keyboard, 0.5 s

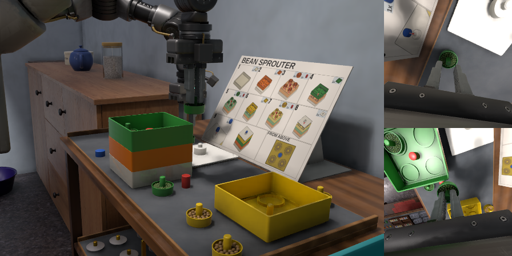R 7 138 818, 1 100 0, 88 0 48, 10. L -10 267 1125, 0 100 -1, -72 -1 -69, 25. Camera 341, 0 24 97, 100 -1 0

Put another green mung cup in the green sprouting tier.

R> a42 f55 w24 x10 L> f1
